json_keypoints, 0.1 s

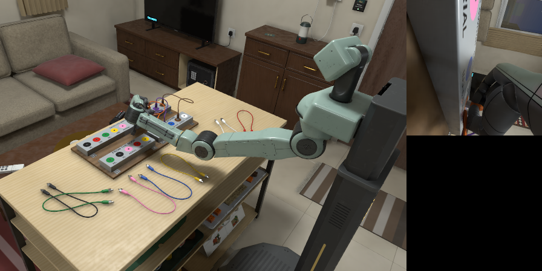R 884 6 62, 0 -89 -45, 99 -5 9, 0, tips 23 43 129, 24 67 132, 8 55 75, -13 52 67. Base. Camera -179 964 931, 49 -65 -58, -76 -64 9
{"arm": {"points": [884.6, 113.3, 116.6, 874.5, 6.8, 61.4, 894.3, 5.8, 63.2], "thumb": [22.6, 43.1, 129.1], "index": [24.3, 67.0, 132.2], "middle": [8.4, 54.5, 75.3], "ring": [-13.4, 51.9, 66.5]}, "base": [0.0, 0.0, 0.000]}

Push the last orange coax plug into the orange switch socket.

{"arm": {"points": [883.2, 113.4, 126.5, 873.0, 6.9, 71.1, 893.3, 5.9, 73.1], "thumb": [22.6, 48.1, 127.1], "index": [26.3, 59.2, 128.2], "middle": [8.4, 54.6, 75.2], "ring": [-13.3, 52.0, 67.5]}}
